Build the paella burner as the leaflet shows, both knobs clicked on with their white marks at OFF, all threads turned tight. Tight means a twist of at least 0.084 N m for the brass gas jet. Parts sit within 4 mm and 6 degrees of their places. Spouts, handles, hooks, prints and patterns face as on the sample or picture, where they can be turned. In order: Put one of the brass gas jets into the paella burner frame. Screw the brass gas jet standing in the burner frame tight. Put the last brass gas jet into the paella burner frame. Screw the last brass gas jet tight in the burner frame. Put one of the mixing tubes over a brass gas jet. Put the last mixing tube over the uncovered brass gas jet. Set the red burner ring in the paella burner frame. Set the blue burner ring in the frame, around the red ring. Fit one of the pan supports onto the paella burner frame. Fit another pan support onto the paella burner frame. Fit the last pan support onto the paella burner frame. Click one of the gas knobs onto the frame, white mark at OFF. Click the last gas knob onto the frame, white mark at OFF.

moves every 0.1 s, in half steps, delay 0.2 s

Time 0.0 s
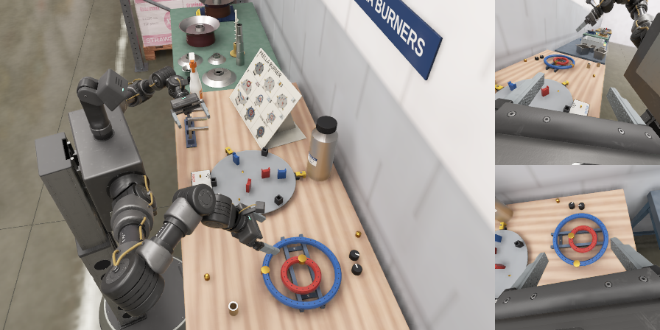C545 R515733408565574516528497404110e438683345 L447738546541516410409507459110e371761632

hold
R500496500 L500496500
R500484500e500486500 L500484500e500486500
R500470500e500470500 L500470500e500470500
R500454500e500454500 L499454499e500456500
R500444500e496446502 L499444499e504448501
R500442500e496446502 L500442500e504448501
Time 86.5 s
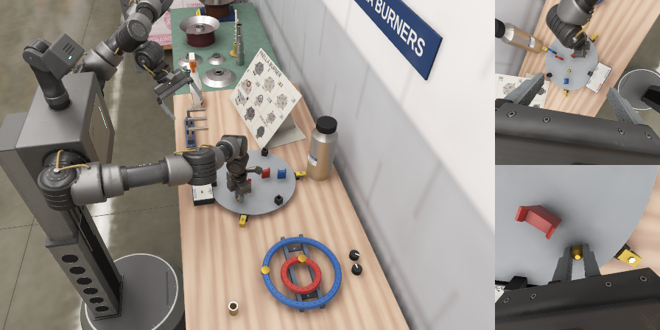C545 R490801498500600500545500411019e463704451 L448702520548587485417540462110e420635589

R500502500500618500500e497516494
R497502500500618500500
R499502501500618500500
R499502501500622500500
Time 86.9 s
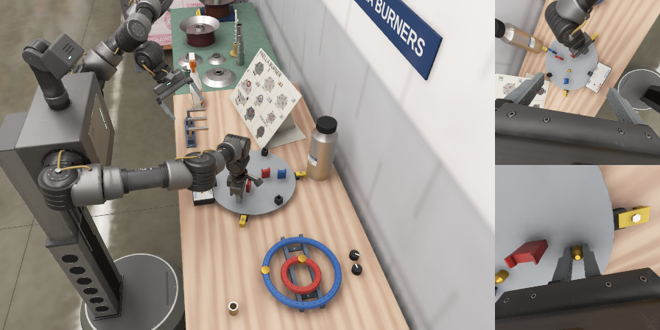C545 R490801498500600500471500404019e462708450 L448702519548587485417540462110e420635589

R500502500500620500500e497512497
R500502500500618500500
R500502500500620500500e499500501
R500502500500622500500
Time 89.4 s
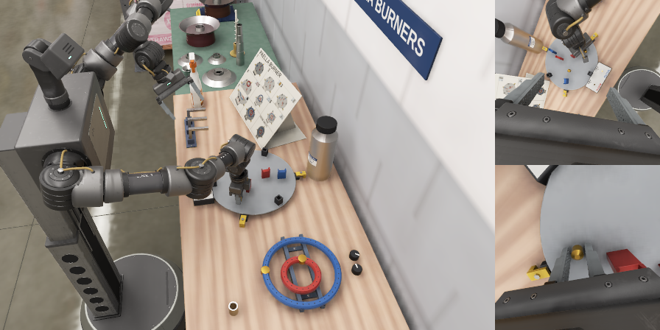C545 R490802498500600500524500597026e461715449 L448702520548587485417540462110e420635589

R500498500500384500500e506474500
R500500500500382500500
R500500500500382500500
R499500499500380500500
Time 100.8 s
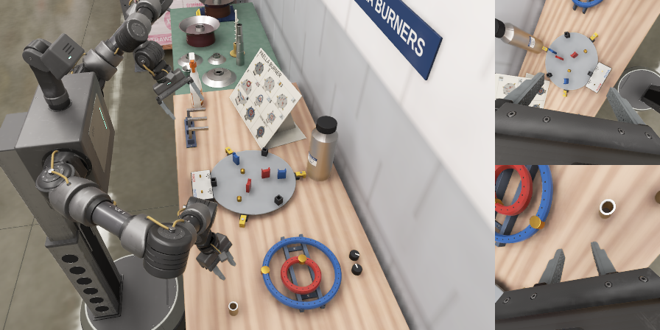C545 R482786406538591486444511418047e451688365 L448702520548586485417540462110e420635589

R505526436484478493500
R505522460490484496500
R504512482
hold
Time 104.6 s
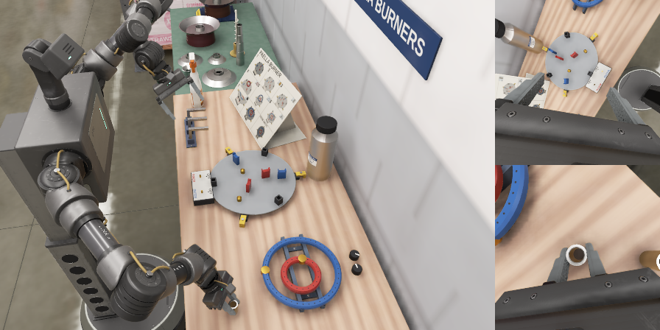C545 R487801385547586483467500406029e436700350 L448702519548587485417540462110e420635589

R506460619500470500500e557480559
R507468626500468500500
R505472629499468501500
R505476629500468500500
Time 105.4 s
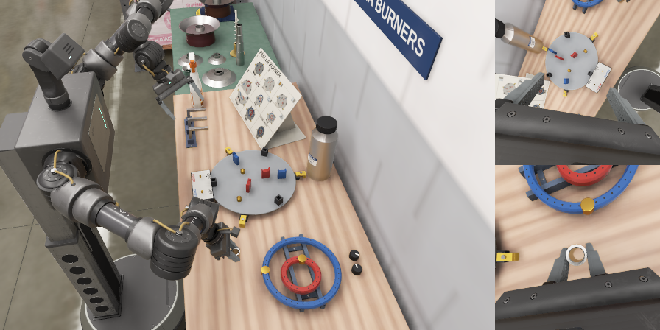C545 R489787428550587502505499400029e456694373 L448702519548587485417540462110e420635589

R503486630500468500500e532496591
R503490630501468501500e528498587
R502492629503468500500
R502496629501466499500
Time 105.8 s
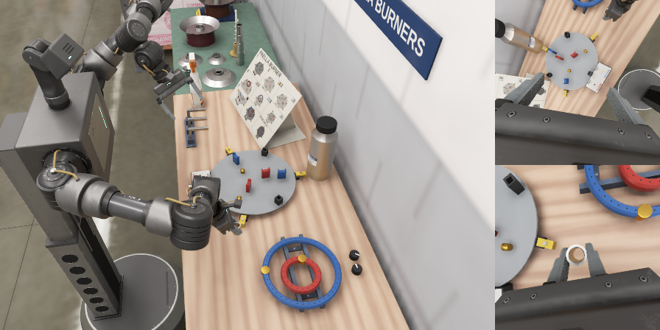C545 R490785454548587513527499404029e464693391 L448702520548587485417540462110e420634589

R500500630501466499500
R500512624500468500500
R501520615500470500500e505518582
R501526589500476500500
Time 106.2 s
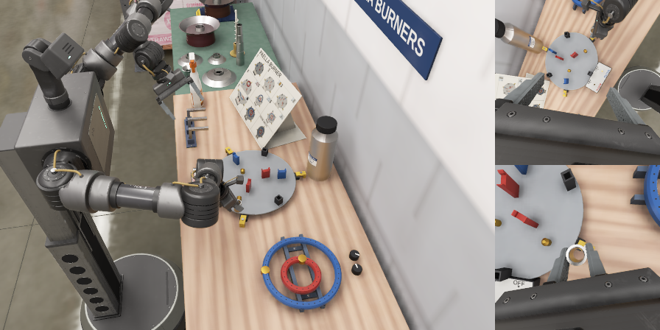C545 R491784479544587523548499412029e468694408 L448702519548587485417540462110e420634589

R500526558501482499500
R499518527
hold
hold
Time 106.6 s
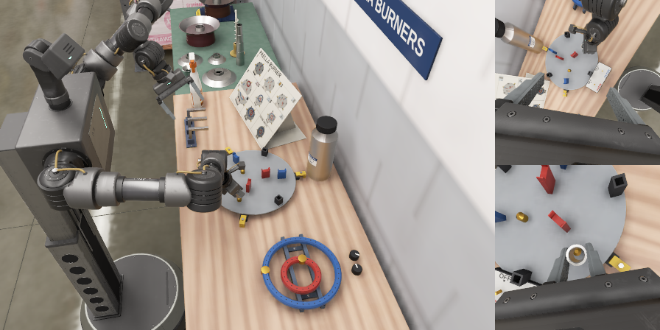C545 R491789498540587530562499422029e468698422 L448702520548587485417540461110e419635589

hold
hold
hold
R500502500
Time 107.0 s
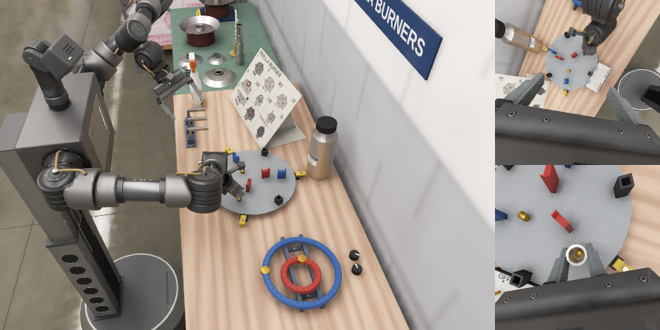C545 R491790499539586531563499422029e468699422 L448702519548587485417540462110e419635589

R500504500
R500510500499500501500
R501514501
R501520501
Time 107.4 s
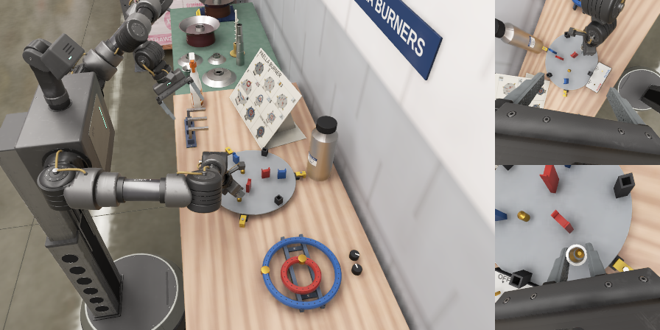C545 R491790499539586531563499422029e468699422 L448702520548587485417540462110e419635589

R500524500
R500524500
R499522499
R499518499
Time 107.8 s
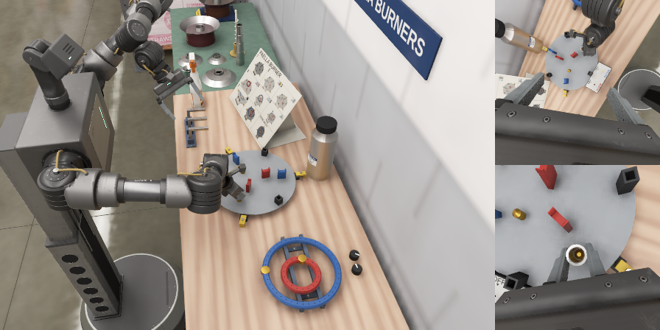C545 R491794499539587531563499422029e468702423 L448702520548587485417540462110e419635589

R500512500
R500506500
hold
hold
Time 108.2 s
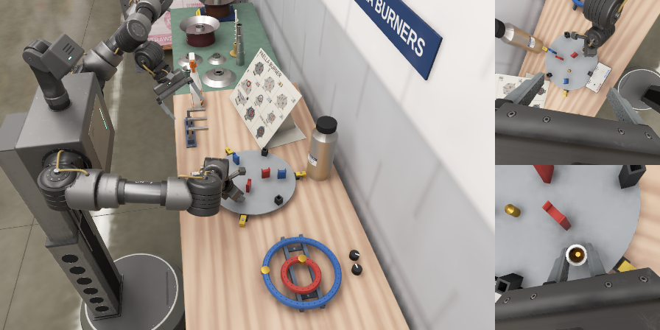C545 R491798499539587531563499422029e468705423 L448702519548587485417540462110e419635589

hold
hold
hold
R500502497
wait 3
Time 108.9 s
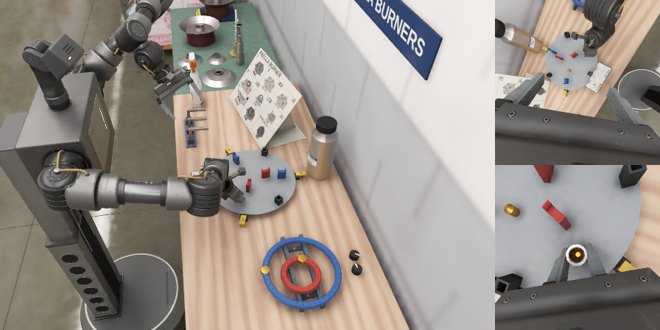C545 R491798499539587531563499422029e468705423 L448702520548587485417540462110e419635589

R500502500500500500525
hold
hold
R500500500
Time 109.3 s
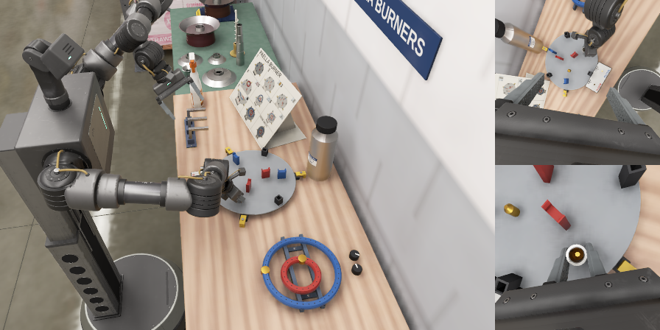C545 R491798499539587531563499422036e468705423 L448702520548587485417540462110e419635589

hold
R497490497
R494480494
R488462483499504501500
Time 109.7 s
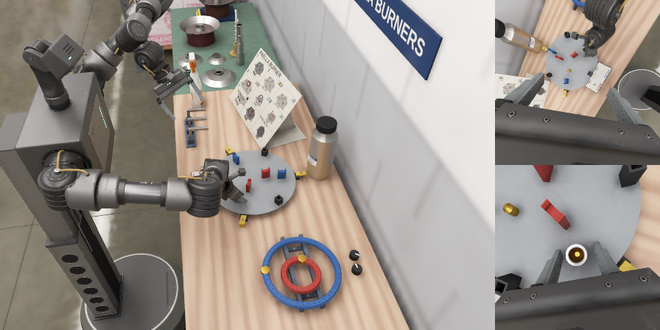C545 R491798499539587531563499422054e468705423 L448702520548587485417540462110e419635589

R481452471500508503500
R477444448500516506500
R473450424497524509500e502452458
R472460402496532510500e502452449
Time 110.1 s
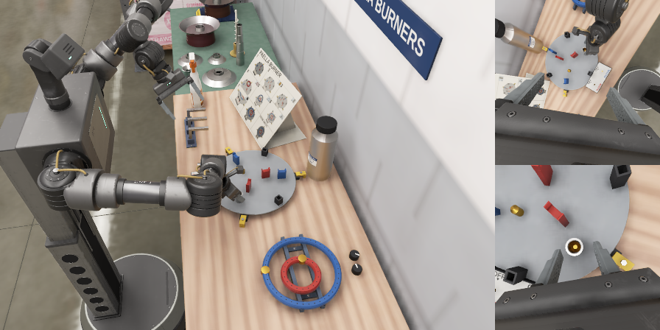C545 R488791495539587530560500420054e468701420 L448702520548587485417540462110e419635589

R472470385497538511500e494460436
R474480376497542511500
R474486370496542510500
R474492370495542509500
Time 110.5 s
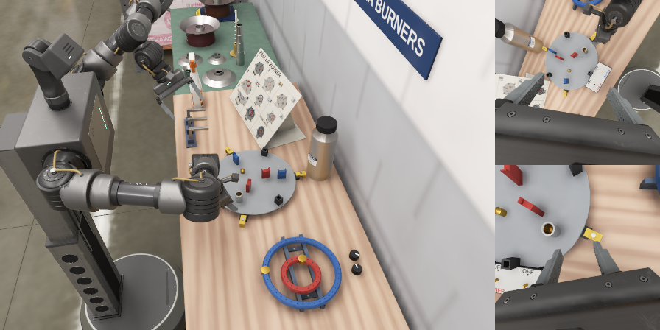C545 R483783475539590520541503409054e468692410 L448702520548587485417540462110e420635589

R474496370496542507500
R476496372496542507500e480478428
R477498370496542504500
R476500372496542504500
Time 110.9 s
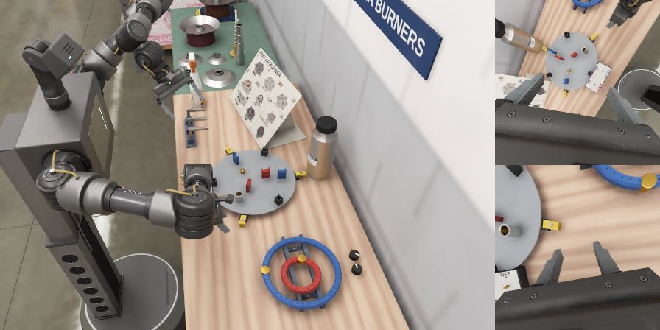C545 R478781451538592508514502401054e465689395 L448702520548587485417540462110e420635589

R476502369494544503500
R478502372494544500500
R478504372496542499500
R480506373494542497500e453498425
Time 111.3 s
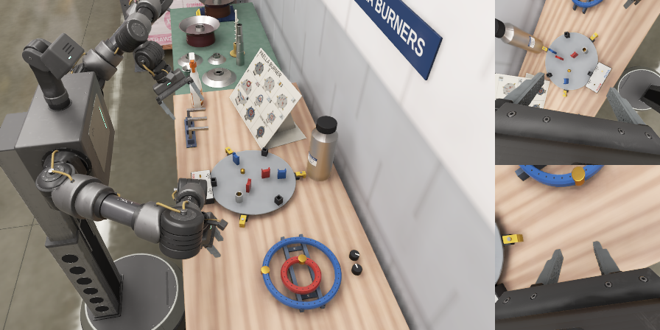C545 R473781425536593495485500401054e459686379 L448702520548587485417540462110e420635589

R478508372496542496500e449498423
R480510373494542494500
R481512375496540493500
R483518373494540492500
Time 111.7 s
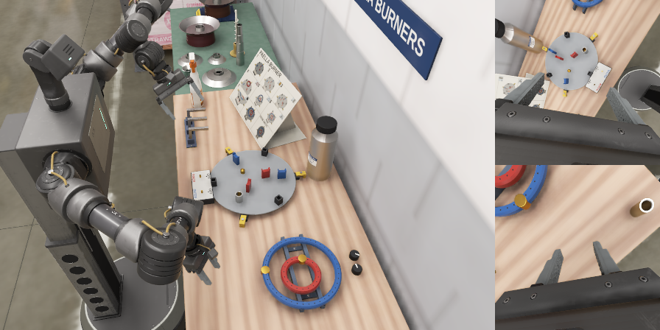C545 R469782400535592482458498409054e450686364 L448701520548586485417540462110e419635589

R486522376494540492500
R489530384494538489500
R493536400496536490500
R497534425494528492500
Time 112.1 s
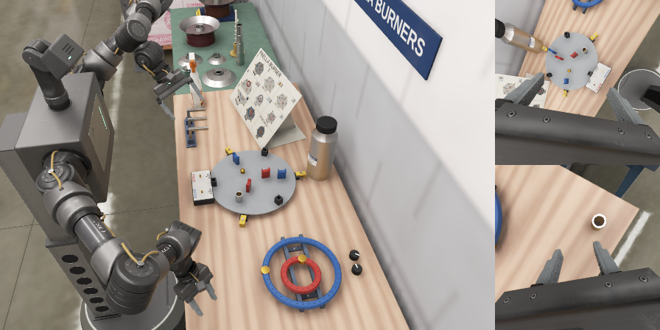C545 R466786376533589470435498424054e436689349 L448702519548587485417540462110e420635589

R500524453497518494500
R501514479
hold
R500500500499500499500
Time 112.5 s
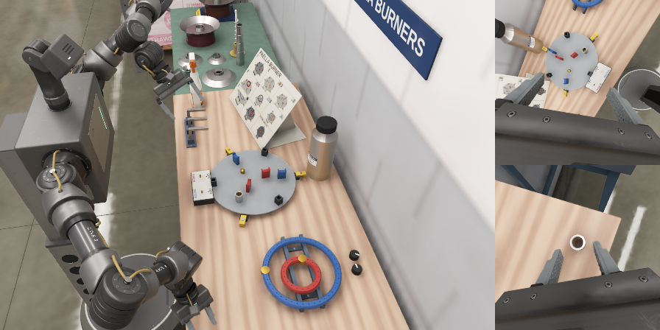C545 R465792362531587462423500436054e428694343 L448702519548587485417540462110e420635589

hold
hold
hold
hold
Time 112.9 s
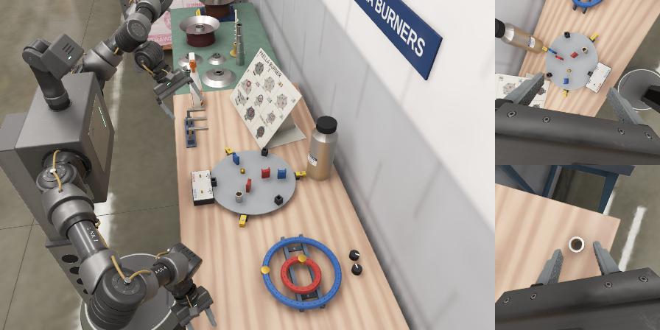C545 R465792362532587461423500436054e428694342 L448702519548587485417540462110e420635589

hold
R500498503
hold
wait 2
R503508497
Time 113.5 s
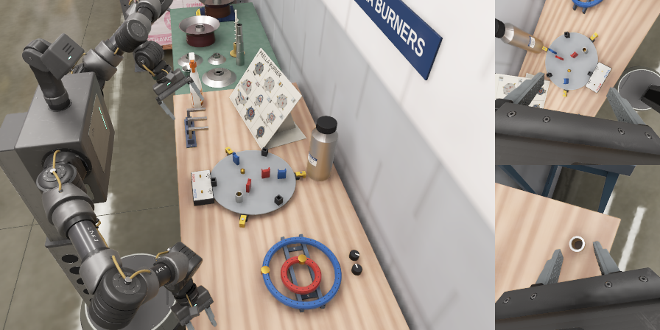C545 R465792362532587461423500436054e428694343 L448702519548587485417540462110e420635589

R506516494e494514494
R508528491e491524495
R510536487e489528495
R511540488e493526496
R511538488e497520500
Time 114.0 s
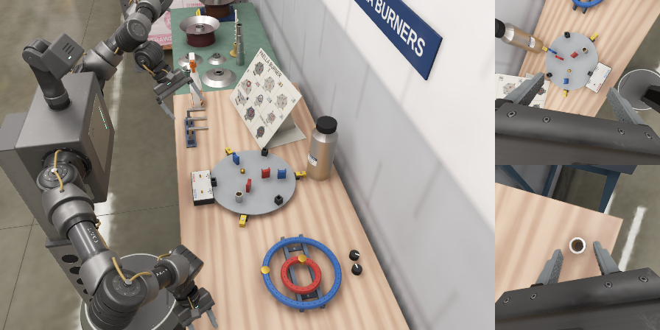C545 R466795361532587461423500436054e427696342 L448702520548587485417540462110e420635589

R508528491
R506518494
R501508499
R500504500
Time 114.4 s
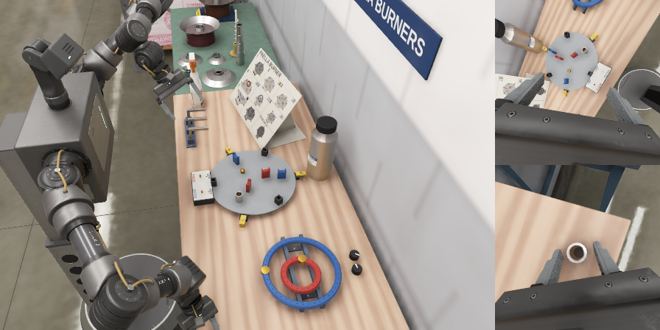C545 R468802359532587461423500436054e427701342 L448702519548587485417540462110e420635589

R500500500
hold
hold
R500500500500500500460
R500500500500500500460
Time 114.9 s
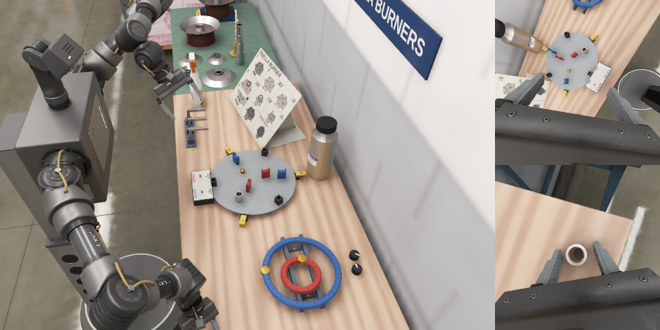C545 R469804359532587461423500436054e427701342 L448702519548587485417540462110e420635589

R499500501500500500460
R499498501500500500460
R500498500500500500463
hold
R500494503
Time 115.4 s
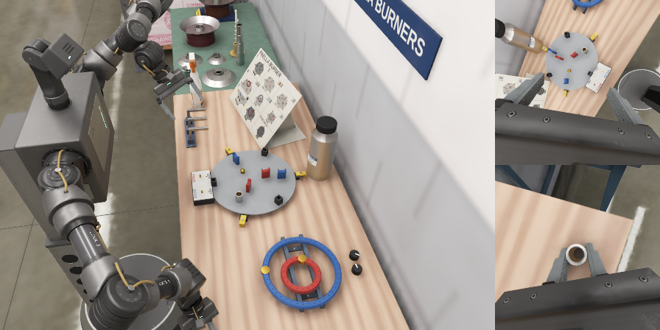C545 R469804359532587461423500436030e427701342 L448702519548587485417540462110e420635589

R500484508500498500500
R503470523500492500500
R508454544500484500500
R512448572500476500500
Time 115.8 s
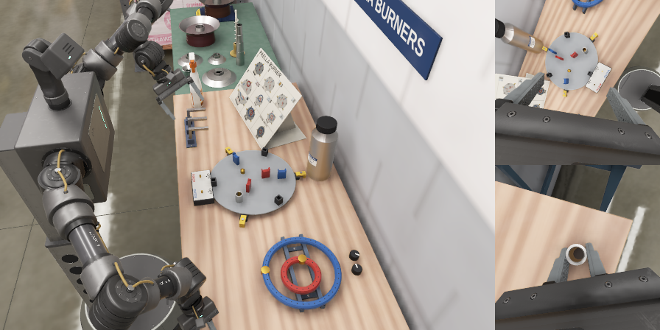C545 R469803359532587462423500436029e427701342 L448702519548587485417540462110e420635589

R517448596500470500500
R518456611500466500500e565482554
R519464620499464501500
R520470624500464500500
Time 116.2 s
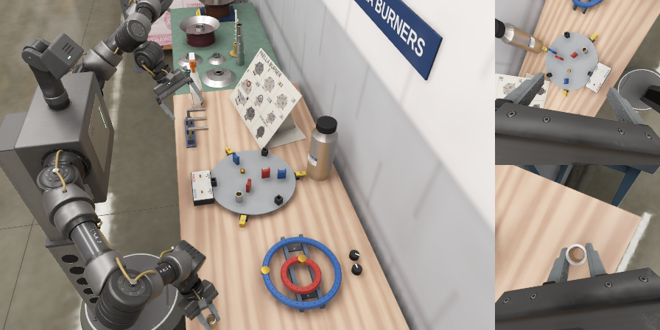C545 R471793372538587467433501425029e431698345 L448702519548587485417540462110e420635589

R520474624500464500500e581474589
R519476625500466500500e580472598
R519476625500464500500e570470600
R519480628500464500500e563470605
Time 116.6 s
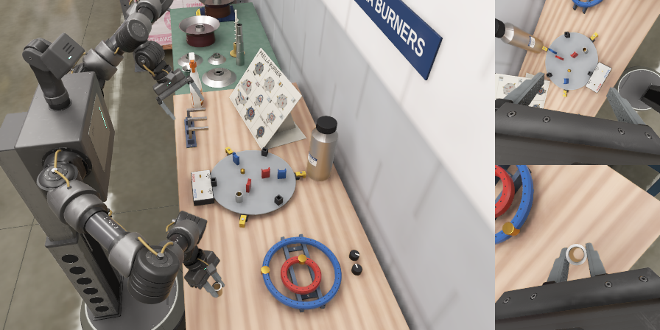C545 R475787395544587477453500412029e447694360 L448702520548587485417540462110e420635589

R519484625500464500500e551472601
R519482625500466500500e543480597
R516484626501466501500e532490583
R517486627501464501500e527492579
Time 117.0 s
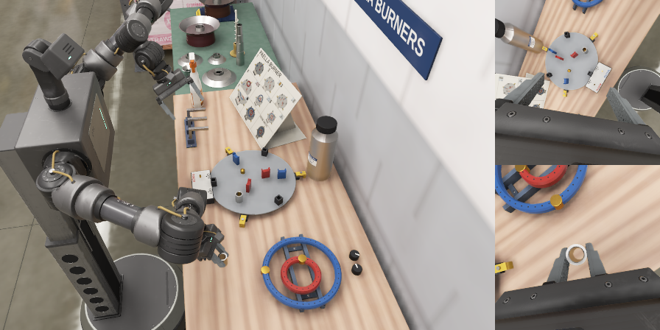C545 R479783420549586488476500403029e460688380 L448702520548587485417540462110e420635589

R517488627500464500500
R517490630501464499500
R517490627501464499500
R517490627501464499500
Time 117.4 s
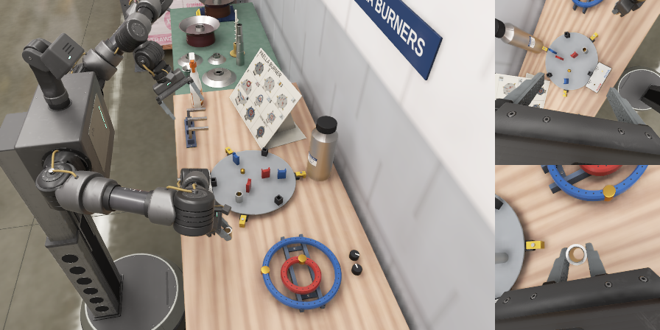C545 R483780445550587500500500400029e466687397 L448702519548587485417540462110e420635589

R516492626500464500500
R514494627501464501500
R514496627503464500500
R516498628501464499500
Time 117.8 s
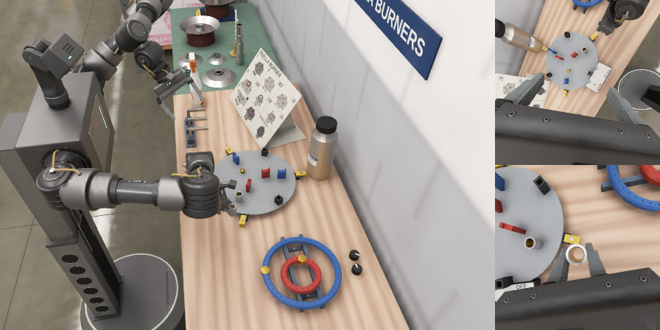C545 R486779470548587512524500403029e468688411 L448702520548587485417540462110e420635589

R516500626501466499500
R514504627500464500500
R514506627501464501500
R514510624501464499500
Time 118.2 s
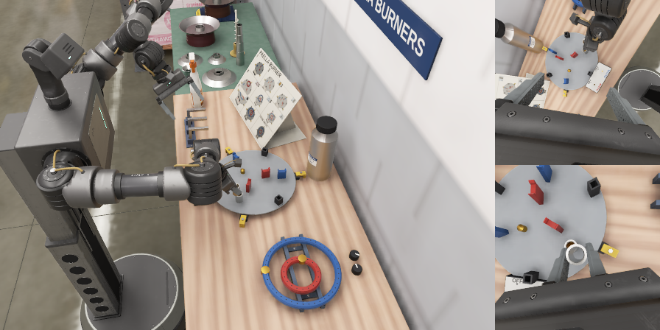C545 R489779495544587523546500411029e469691424 L448702519548587485417540462110e420635589

R514516624501464499500
R513526617501466499500e479520585
R511536604500468500500
R509540580500472500500
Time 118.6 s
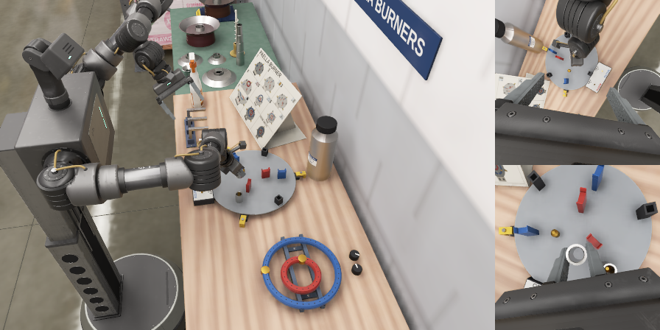C545 R492781520537587533567500425029e467695440 L448702520548587485417540462110e420635589

R507536554501480499500
R505526527503488500500
R502512507
hold
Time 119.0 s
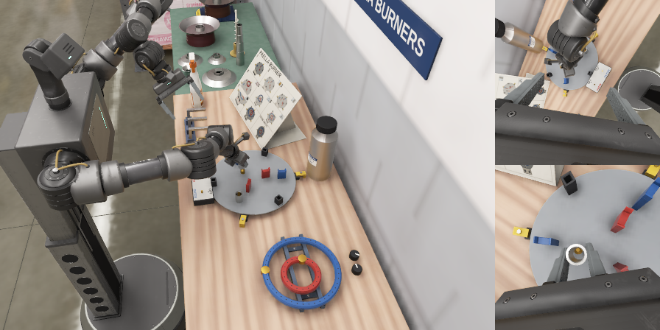C545 R494788537530587540580500439029e462700454 L448702520548587485417540461110e420635589

hold
hold
R500502500
R501504499499500499500
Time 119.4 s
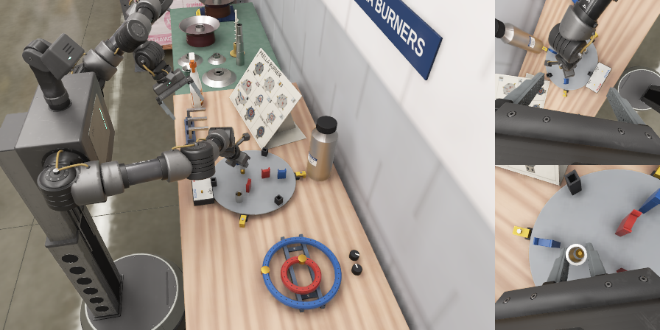C545 R494789538529587541581501441029e461702455 L448702519548587485417540462110e420635589

R501508499
R500512500
R500516500
R500518500
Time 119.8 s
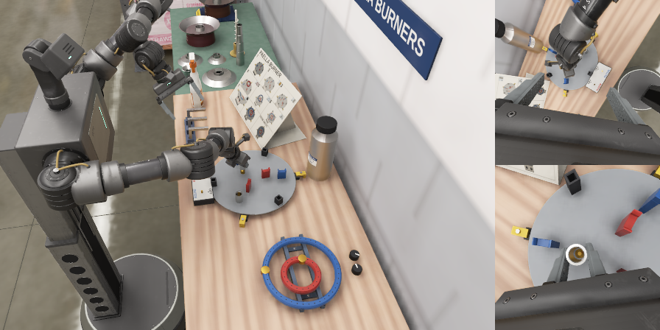C545 R494790538529587540581500441029e461702456 L448702520548587485417540462110e420635589

R500520500
R499522499
R499522499
R501518499
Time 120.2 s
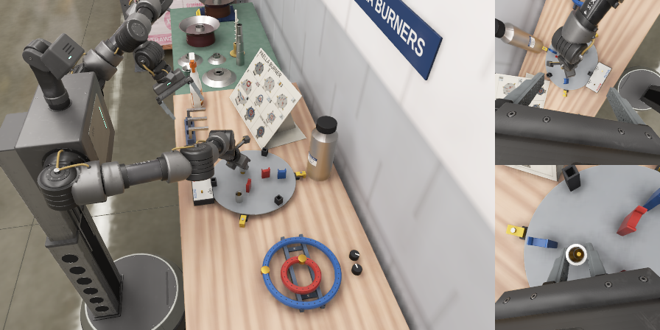C545 R494794538529587540581500441029e460705456 L448702520548587485417540462110e420635589

R500512500
R500508500
hold
hold
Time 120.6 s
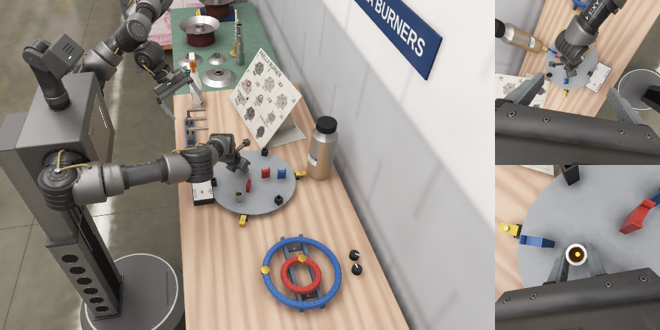C545 R495798538529587540581500441029e460708457 L448702520548587485417540462110e420635589

R499504499
hold
hold
R500504500499500499514
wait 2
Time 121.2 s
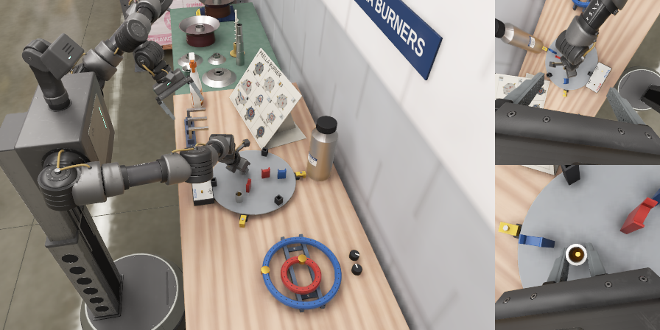C545 R494798538530586541581500441029e460708457 L448702520548587485417540462110e420635589

hold
R497494497
R497484494
R495468487500502500500
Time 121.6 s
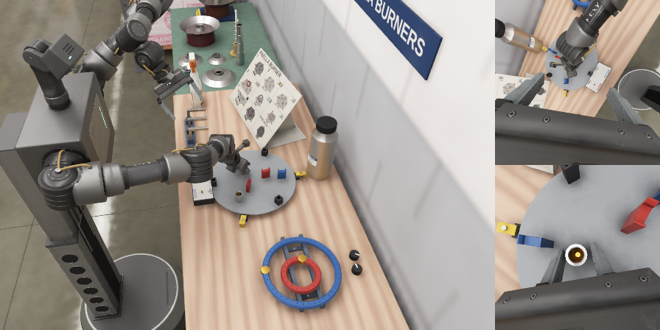C545 R494798538530587540581499441043e459708457 L448702520548587485417540462110e420635589

R492450479
R495436462500506503500
R503432439500512503500
R513436416497516503500
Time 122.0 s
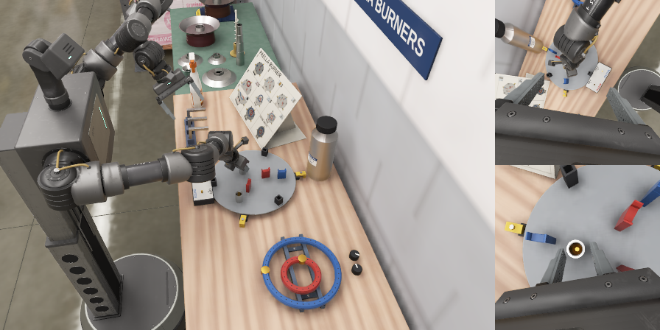C545 R493791535530587540580499440043e462704454 L448702520548587485417540462110e420635589

R524448396497518503500
R532462385497520503500
R535474379497520503500e516468405
R537480377497520503500e510474405
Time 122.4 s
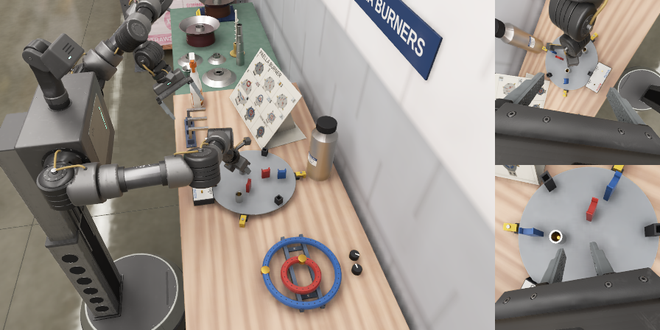C545 R496780518533587535573500432043e467694440 L448702520548586485417540462110e420635589

R538486376497520503500e505478405
R539492377499522501500e498486404
R539494377499522501500e493490405
R541498379499520501500e491492411 Le501500499
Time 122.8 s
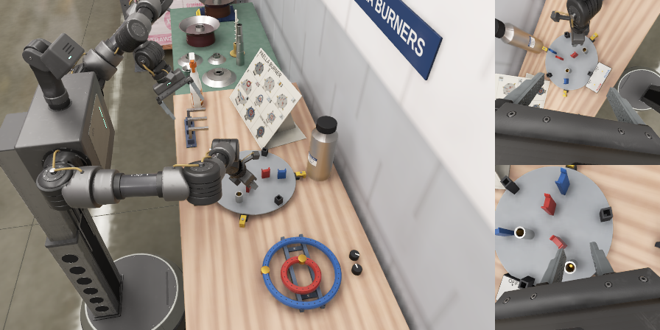C545 R503776494536588529563500422043e469689421 L448702520548587485417540462110e420635589

R541500379499520501500e488492417
R542504377500520500500
R544500379500520500500
R544506379500520500500
